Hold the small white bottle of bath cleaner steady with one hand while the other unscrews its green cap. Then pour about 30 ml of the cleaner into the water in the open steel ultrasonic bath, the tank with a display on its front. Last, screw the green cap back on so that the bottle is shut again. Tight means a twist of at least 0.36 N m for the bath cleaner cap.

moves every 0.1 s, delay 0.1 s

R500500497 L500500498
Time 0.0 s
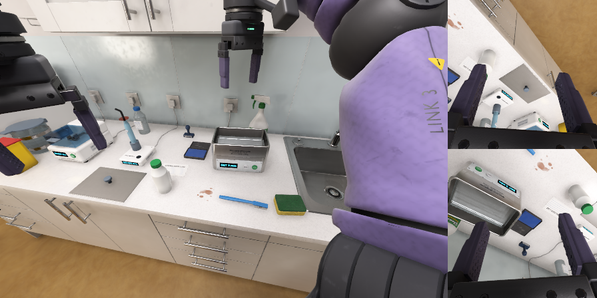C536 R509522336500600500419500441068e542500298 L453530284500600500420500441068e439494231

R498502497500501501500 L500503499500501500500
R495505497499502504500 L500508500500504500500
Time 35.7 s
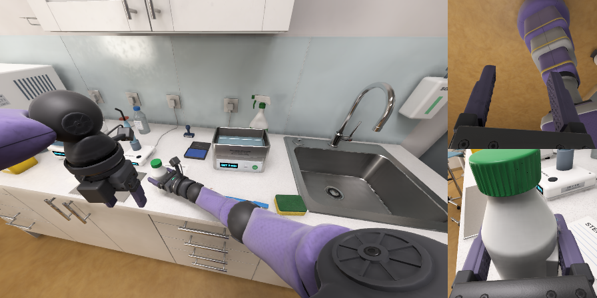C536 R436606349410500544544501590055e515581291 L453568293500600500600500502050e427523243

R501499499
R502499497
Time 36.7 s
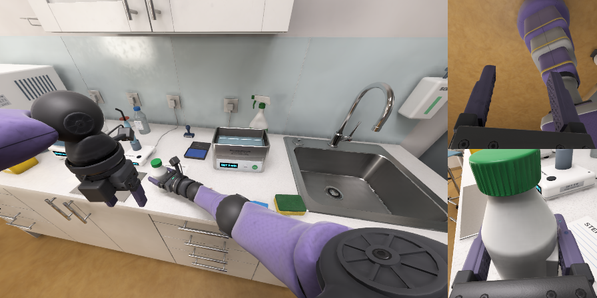C536 R435606350410500544544500590055e508576292 L453569294500600500600500502050e427523244

hold
hold
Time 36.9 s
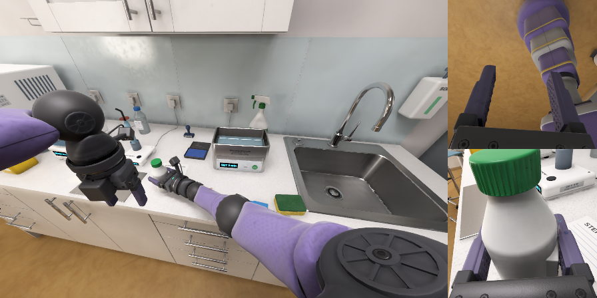C536 R435606350410500544544500590055e508576292 L453569294500600500600500502050e427523244

R503499496501500500514
hold
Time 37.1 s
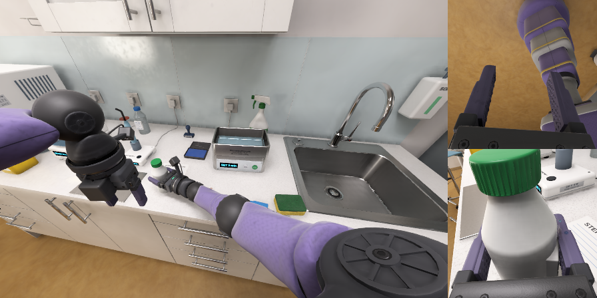C536 R435606350410500544544500590055e508576292 L453569294500600500600500502050e427523244

hold
hold
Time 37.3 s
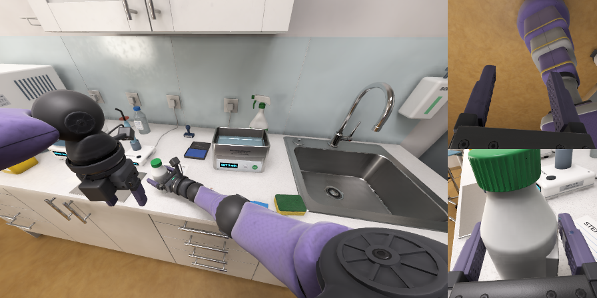C536 R435607350410500545545500590068e508576292 L453569294500600500600500502050e428523244

hold
R506496495
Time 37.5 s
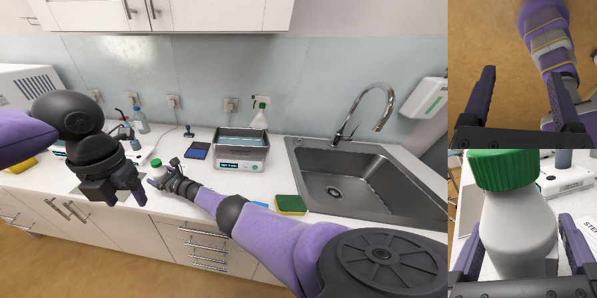C536 R435607350410500544544500590068e508576292 L453569293500600500600500502050e428523243

R511493492
R518488488
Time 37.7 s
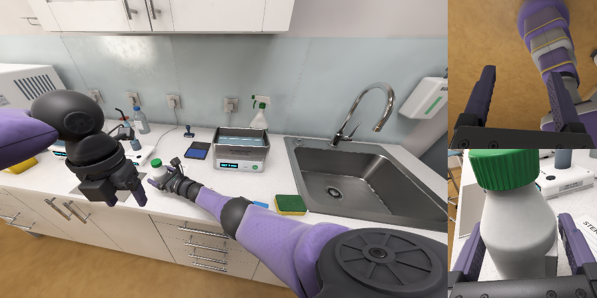C536 R436606350410500545545500590068e511578292 L453569293500600500600500502050e428523244

R523484485
R526478484500500501500
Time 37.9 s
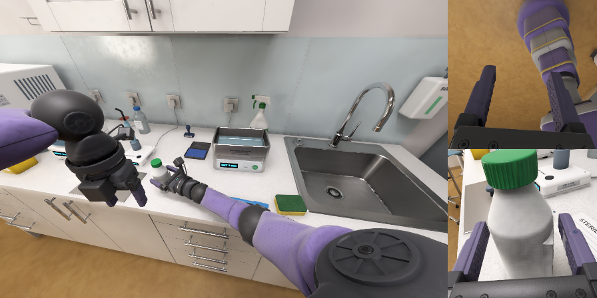C536 R441604347411501545545500589068e521584291 L453568293500600500600500502050e427523243

R526474484
R525473484
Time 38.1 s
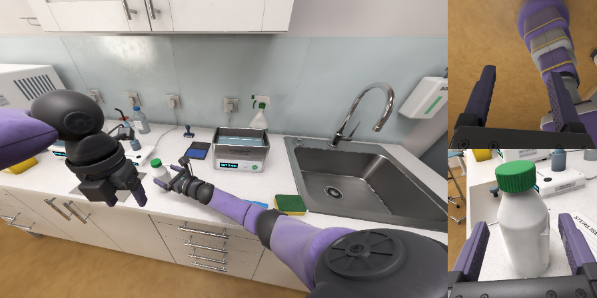C536 R447599344411501545545500589068e531587290 L453568293500600500600500502050e427523244

R523473485
R518478488
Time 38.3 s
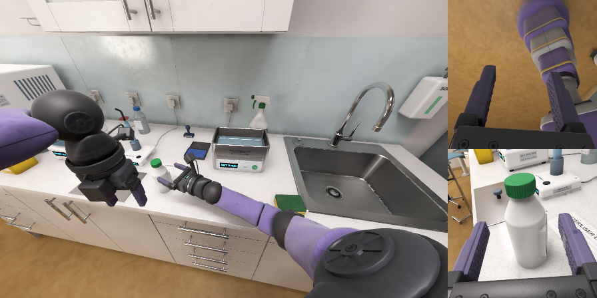C536 R452594341411501545545500589068e540587290 L453568294500600500600500502050e427523244

R511485492
R505492495
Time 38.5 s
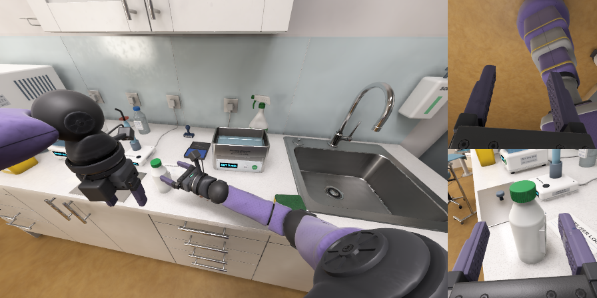C536 R456590339411501545545500589068e546586290 L453568294500600500600500502050e427523244

hold
hold
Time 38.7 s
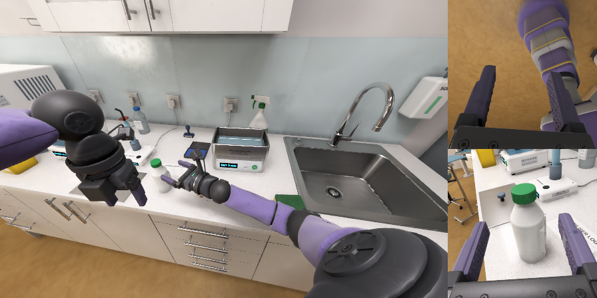C536 R457589339411500545545500589068e548585289 L453569294500600500600500502050e427523244

hold
hold
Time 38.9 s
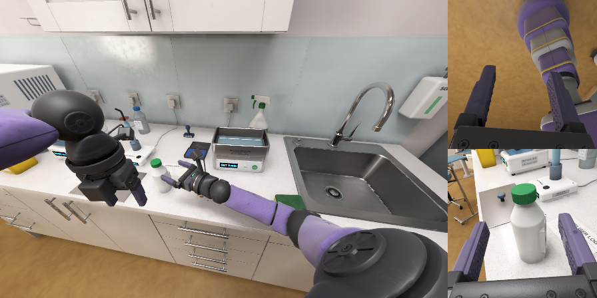C536 R457589339411500545545500589068e548585289 L453569294500600500600500502050e427523244

R500498498
hold
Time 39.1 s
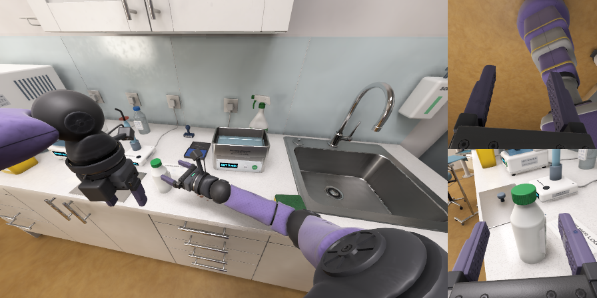C536 R457589339411500545545500589068e548585289 L453569294500600500600500502050e427523244

hold
hold
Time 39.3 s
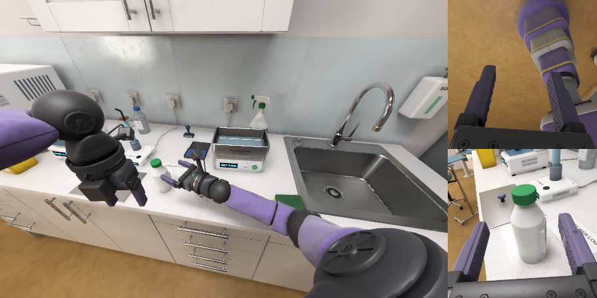C536 R457589339411500545545500589068e548585289 L453569294500600500600500502050e427523244

hold
hold
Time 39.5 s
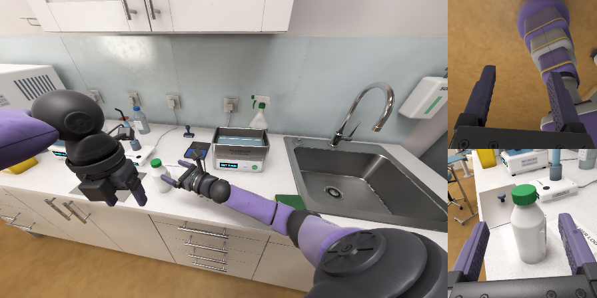C536 R457589339411500545545500589068e548585289 L453569294500600500600500502050e427523244

hold
hold
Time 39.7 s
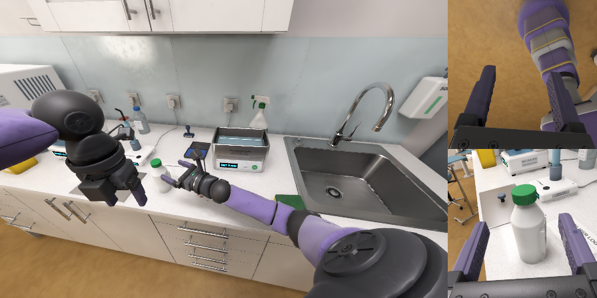C536 R457589339411500545545500589068e548585289 L453569294500600500600500502050e427523244

hold
hold
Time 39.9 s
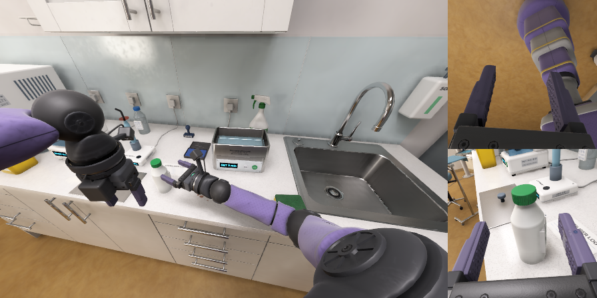C536 R457589339411500545545500589068e548585289 L453569294500600500600500502050e427523244

hold
hold
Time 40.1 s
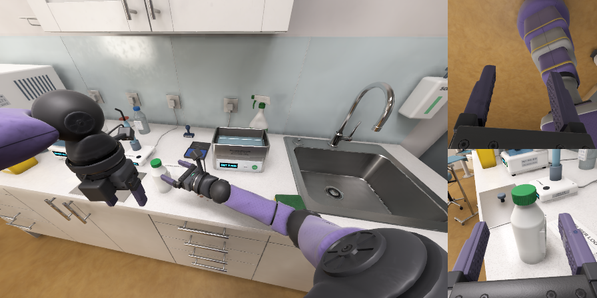C536 R457589339411500545545500589068e548585289 L453569294500600500600500502050e427523244

hold
hold
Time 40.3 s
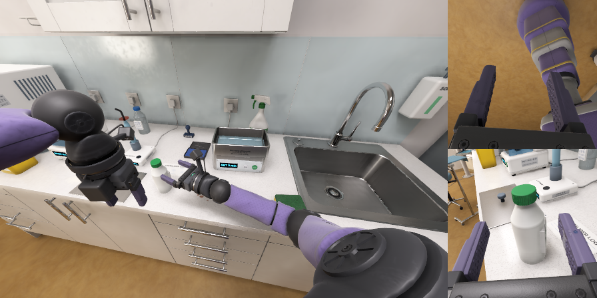C536 R457589339411500545545500589068e548585289 L453569294500600500600500502050e427523244

hold
hold
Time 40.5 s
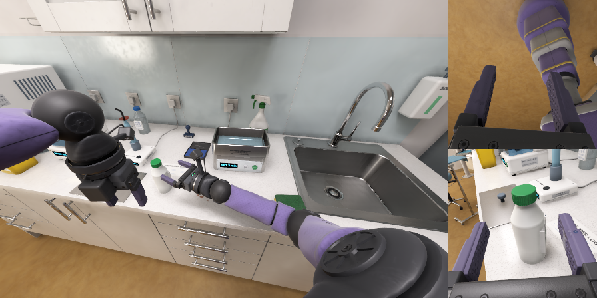C536 R457589339411500545545500589068e548585289 L453569294500600500600500502050e427523244

done
